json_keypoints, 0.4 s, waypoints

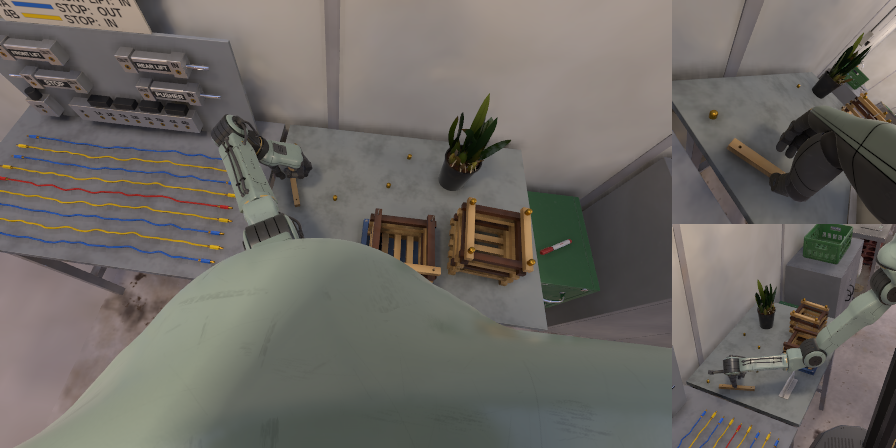R 688 18 60, -1 0 -100, 1 -100 0, 36, tips 19 29 148, 31 84 150, 8 84 149, -14 48 80. Base. Camera 91 -12 878, 43 -8 -90, -19 -98 0
{"arm": {"points": [688.5, 18.8, 179.8, 687.3, 46.1, 59.7, 688.1, -9.7, 60.0], "thumb": [19.0, 28.8, 148.1], "index": [30.9, 83.5, 149.7], "middle": [8.4, 83.9, 149.3], "ring": [-13.6, 48.4, 79.9]}, "base": [0.0, 0.0, 0.000]}

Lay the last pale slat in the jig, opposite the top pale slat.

{"arm": {"points": [694.8, 15.9, 142.2, 693.6, 43.3, 22.1, 694.4, -12.5, 22.3], "thumb": [19.1, 28.2, 148.2], "index": [30.1, 83.2, 149.8], "middle": [8.4, 84.0, 149.4], "ring": [-13.6, 48.4, 80.0]}}
